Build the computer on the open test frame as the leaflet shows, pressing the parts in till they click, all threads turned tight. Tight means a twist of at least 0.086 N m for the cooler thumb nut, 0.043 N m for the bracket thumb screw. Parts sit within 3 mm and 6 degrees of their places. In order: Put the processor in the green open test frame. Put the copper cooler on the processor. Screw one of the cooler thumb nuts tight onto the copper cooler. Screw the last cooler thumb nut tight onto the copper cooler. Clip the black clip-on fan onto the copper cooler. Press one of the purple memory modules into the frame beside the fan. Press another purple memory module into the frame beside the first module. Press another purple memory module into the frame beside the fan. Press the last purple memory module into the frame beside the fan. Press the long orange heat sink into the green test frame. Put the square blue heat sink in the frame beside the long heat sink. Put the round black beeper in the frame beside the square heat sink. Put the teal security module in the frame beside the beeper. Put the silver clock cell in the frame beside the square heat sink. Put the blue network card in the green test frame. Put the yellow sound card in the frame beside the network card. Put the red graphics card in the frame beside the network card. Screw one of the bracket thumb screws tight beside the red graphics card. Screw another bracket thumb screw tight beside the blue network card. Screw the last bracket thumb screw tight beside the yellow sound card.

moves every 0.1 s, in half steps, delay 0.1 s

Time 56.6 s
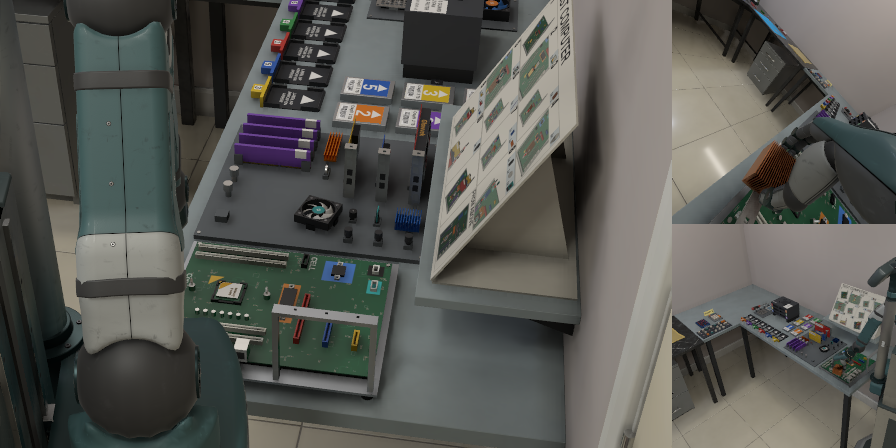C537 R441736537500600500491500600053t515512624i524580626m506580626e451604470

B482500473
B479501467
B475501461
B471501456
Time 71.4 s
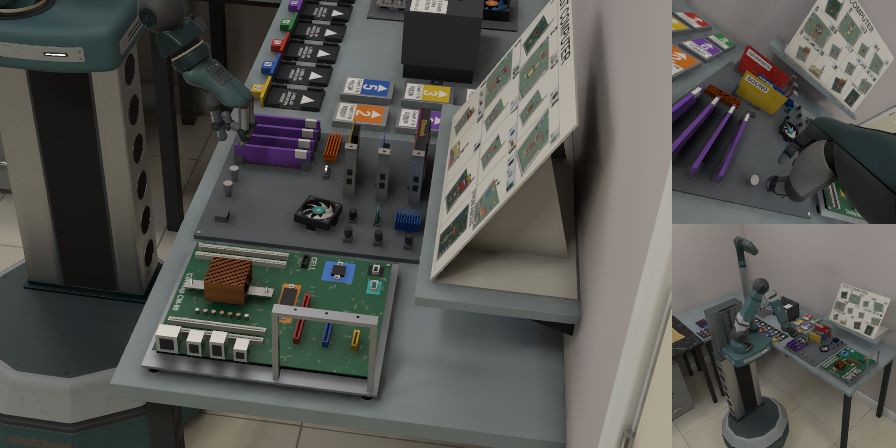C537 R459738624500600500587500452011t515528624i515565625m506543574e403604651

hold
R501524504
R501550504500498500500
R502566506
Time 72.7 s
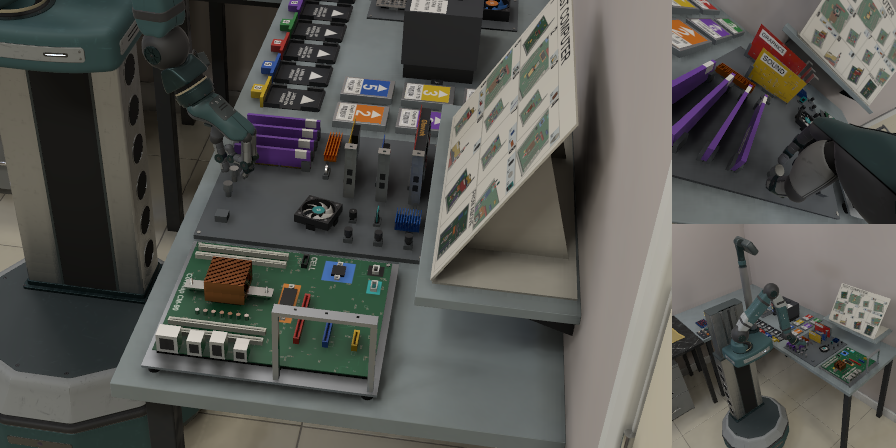C537 R460755625500600500588500452010t515529625i515565625m506543574e416616644

Ri500496500
R498500501t500505500i501496500
Rt500501500i500499500
Rt500505498i500496498m500500499
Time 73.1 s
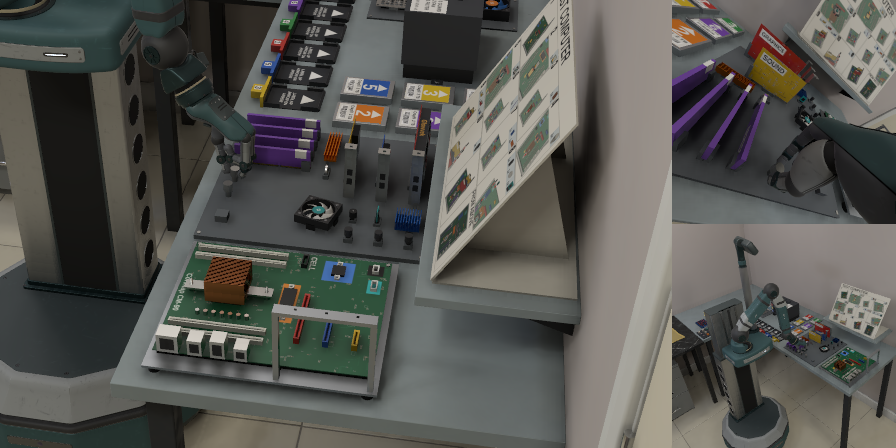C537 R459755625500600500588500452004t515534625i516562626m506543574e416616644

Rt500508497i501492497m500500497
Rt501510496i502491497
R500498500m500500497
R500486500t501509497m500500497
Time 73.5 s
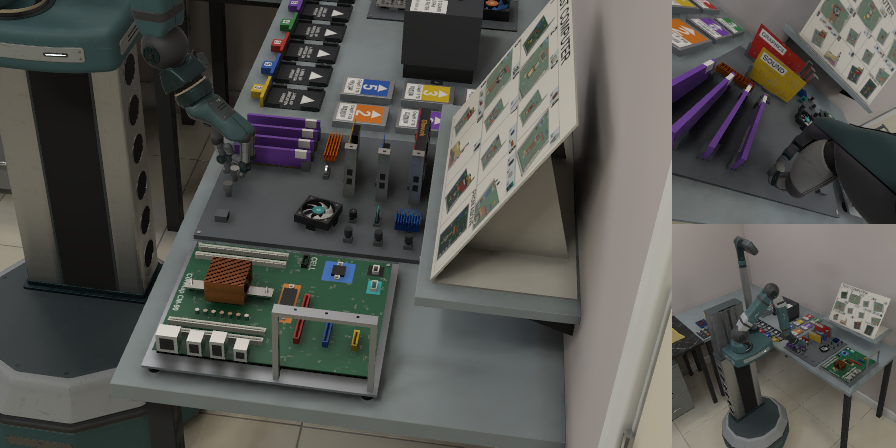C537 R459755625500600500588500452002t515535624i516561625m506544572e416616644

R499474498m500500497
R498464486500504500500m500500497
R494460466500508500500
R488466435500516500500m500500497
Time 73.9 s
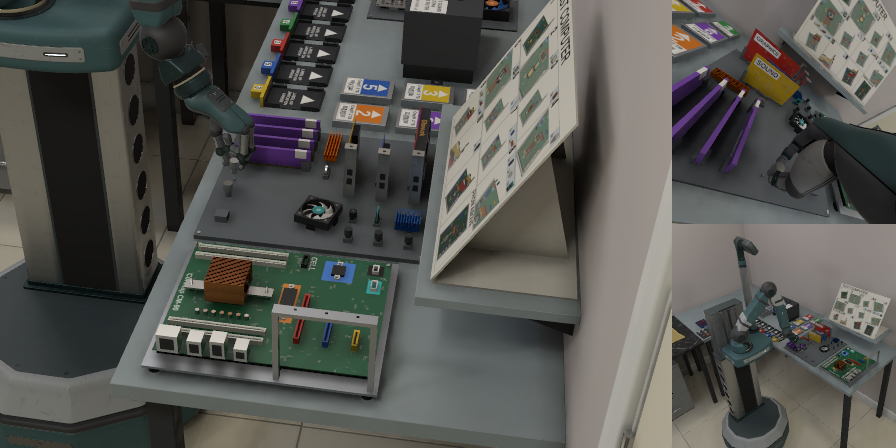C537 R459749623500600500587500451002t516535624i516561625m507544568e412612646

R482476407500522500500
R477482394500524500500m500500497
R476484390500524500500
R476484388500524500500m500501498
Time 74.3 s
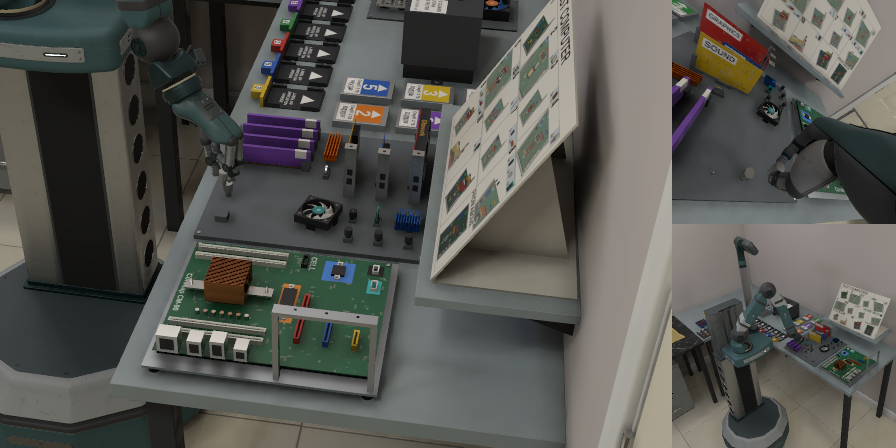C537 R455744602500600500577500436002t516535624i516561625m507544565e404610639

R475484386498524501500
R476484388498522501500
R474484389498520501500
R474484389498520501500
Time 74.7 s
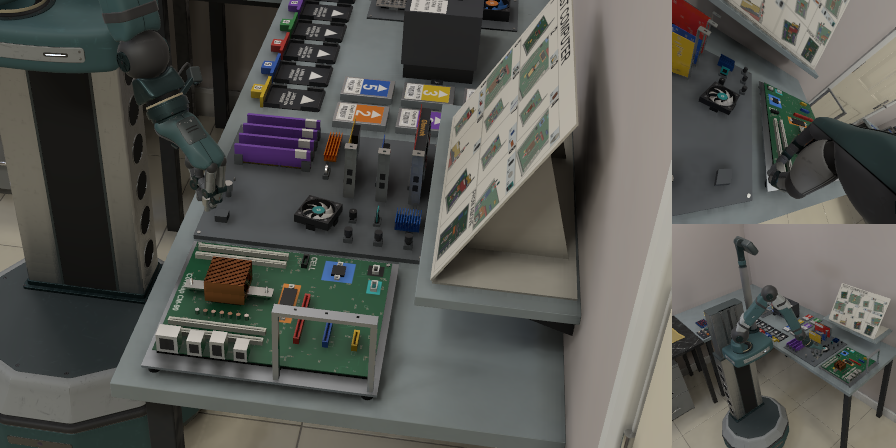C537 R451741580500600500566500425003t516535624i516561625m507545564e400611631

R474486391498518501500
R478486402498516501500
R481488418500514500500
R485490438500510500500
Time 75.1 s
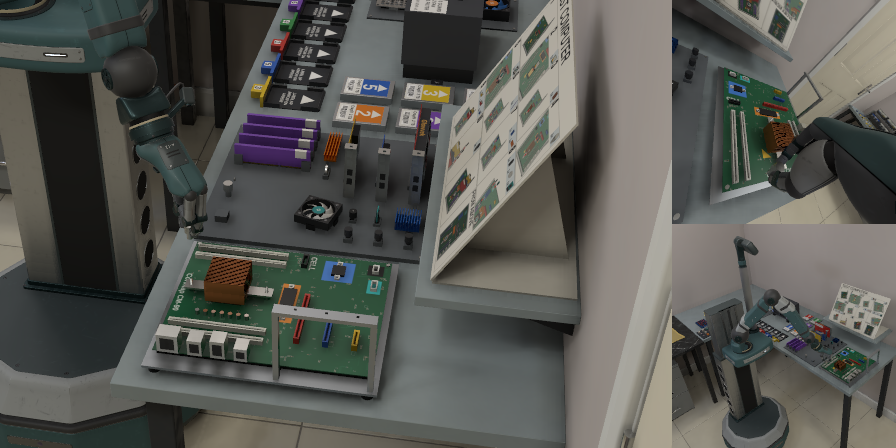C537 R447738562500600500558500419003t516535624i516561625m507545564e397614626

R489494459
R493496479497502499500
hold
hold
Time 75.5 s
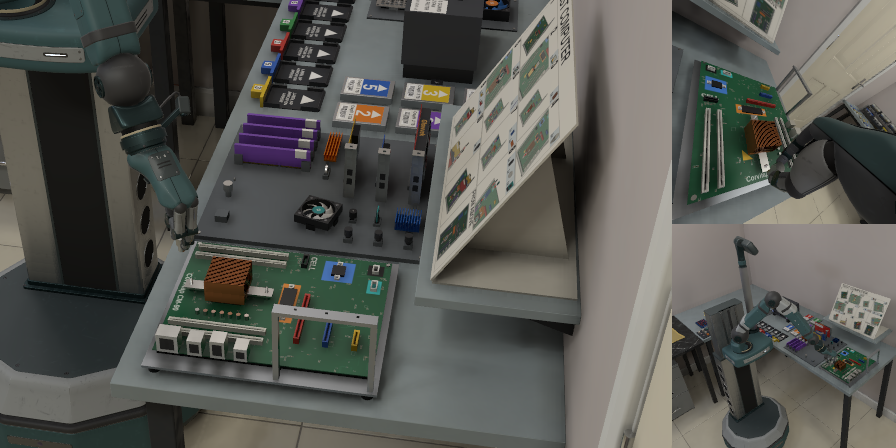C537 R446737555500600500555500416003t516535624i516561625m507545564e396616623

hold
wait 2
R513516481
R524530463t502508498m500500499
R521542466
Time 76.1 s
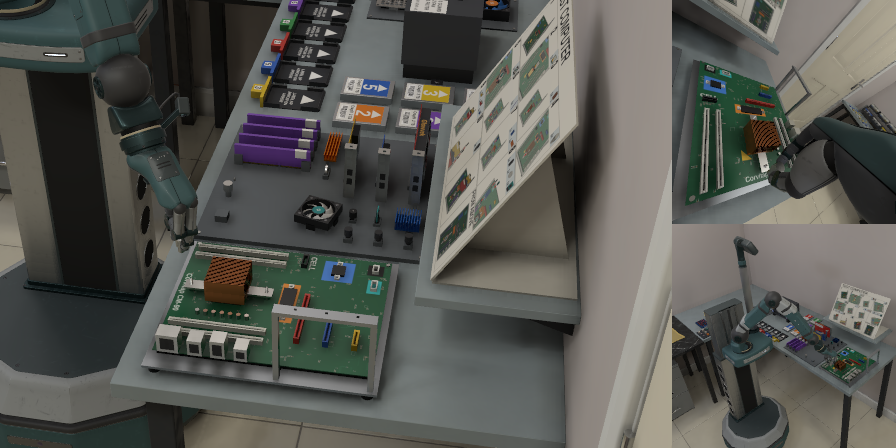C537 R446738553500600500555499416003t516535624i516561625m507545564e397617622

R511538482
R503528495
R500520500
hold
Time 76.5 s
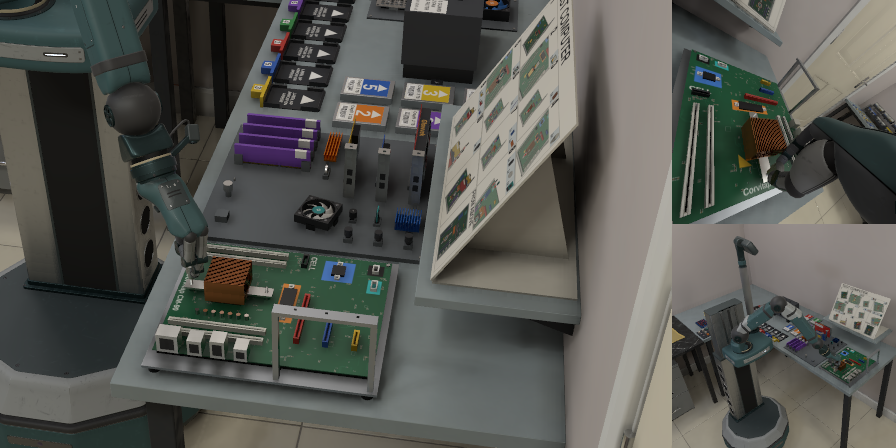C537 R449746549500600500555500416003t517535624i516561625m507545563e400624617

hold
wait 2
R500500500t501505498i501495498m500500501
Rt500496500i500504500m500500502
Rt499495500i501505500m500500503
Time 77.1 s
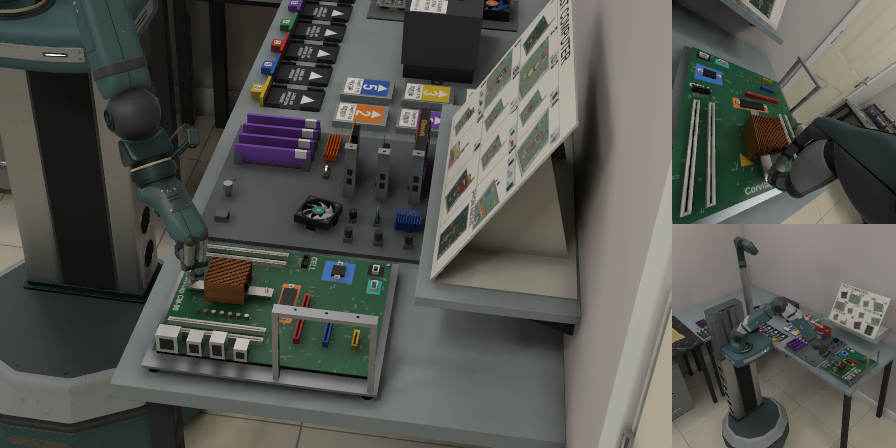C537 R449747549500600500555500416004t516534624i516561624m507545563e400625616

Rt494497500i505503500m500500503
Rt490501500i509499500
Rt489505500i511495500m500500502
R500500500t493507500i508495500
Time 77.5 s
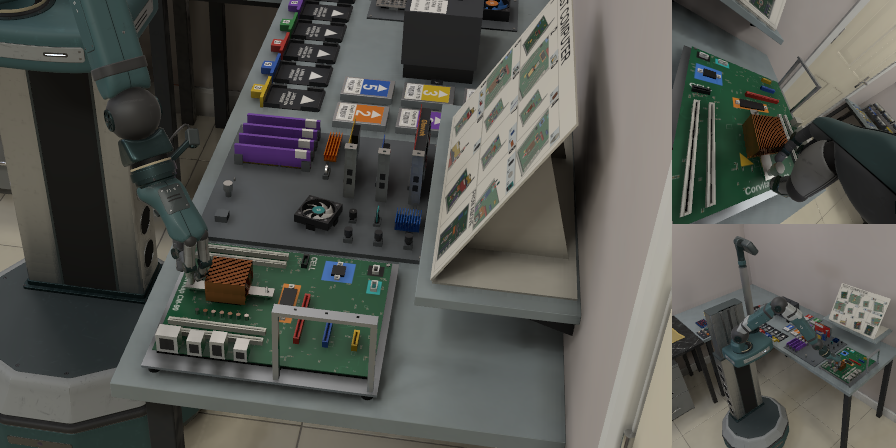C537 R449747549500600500555500416007t509531624i523562624m507545566e400625616

Rt499508500i502495500
R503502501t506510499i497492499m500500501
Rt509511498i495490497
Rt510507499i496493498m500500501
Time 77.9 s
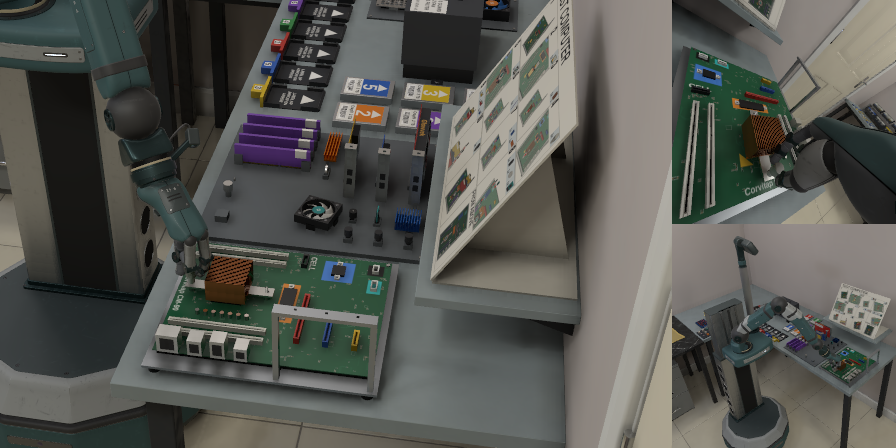C537 R449747549500600500555499416000t505539624i526555625m507545568e400625616

Ri496493497
Rt510506498i496493497
R498502501t511507497i496493496m500500501
Rt511508497i496492496
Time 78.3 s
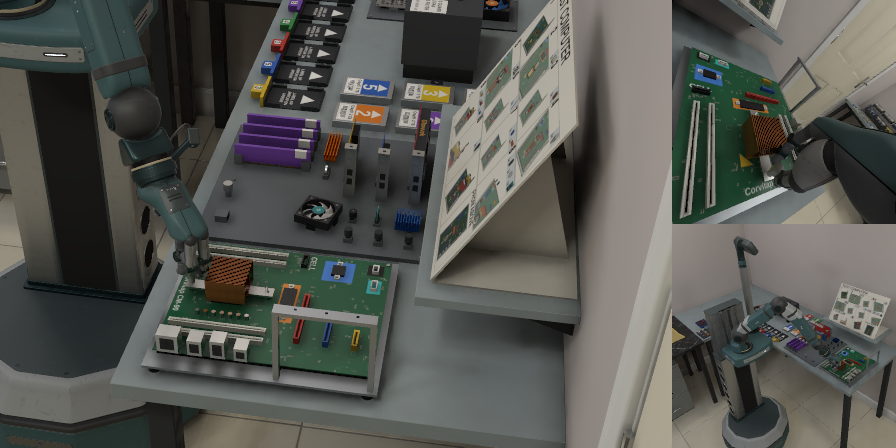C537 R449747549500600500555500416000t508537624i523557625m507545569e400625616

Rt511509497i496491496
R500500500i496490496
Rt509511496i497490496
hold
